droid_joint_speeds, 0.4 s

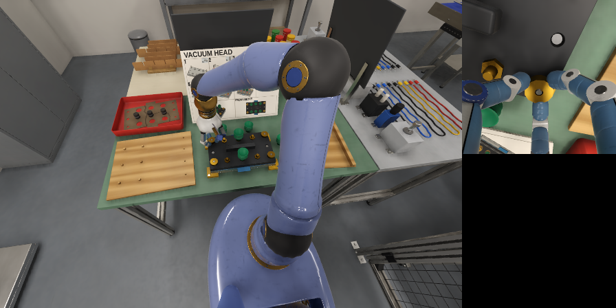R joints 13 25 43 110 -21 53 -39, 453 154 61, 0 0 -100, 20 98 0, 22, tips 0 -19 146, 17 8 147, -17 11 147. Torso joints 445. Base. Head -9 57. Camera 8 141 636, 53 -8 -84, -15 -99 0

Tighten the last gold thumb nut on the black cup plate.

[-0.32, -0.10, -0.40, 0.00, 0.22, -0.05, 2.00, 0.95, 0.000, 0.000, 0.000, -0.003, 0.003, -0.002, 0.000, 0.000, 0.000, -0.002, 0.000, 0.000, 0.000, 0.00, 0.00]
